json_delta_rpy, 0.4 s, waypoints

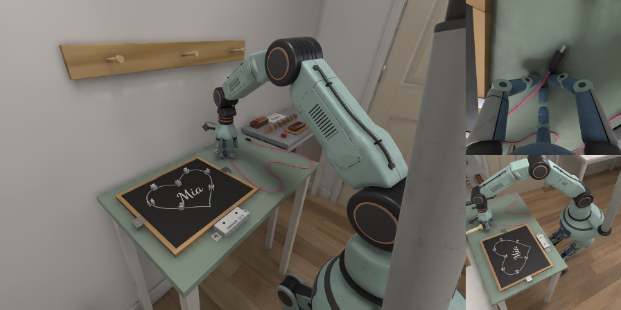R 546 -157 793, -2 0 -100, -13 -99 0, 18, tips 0 -18 145, 15 9 145, -14 8 145. Base. Camera -10 448 1271, 56 -66 -50, -75 -66 3

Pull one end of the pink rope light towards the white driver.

{"arm": {"position": {"x": -0.9, "y": -0.5, "z": -7.4}, "grip": 0.20, "thumb": {"thumb_x": 0.0, "thumb_y": -4.7, "thumb_z": 2.2}, "index": {"index_x": 3.4, "index_y": 2.0, "index_z": 2.0}, "middle": {"middle_x": -5.1, "middle_y": 2.9, "middle_z": 2.4}}, "base": {"forward": -0.1, "left": -0.1, "turn_left": 0.0}}
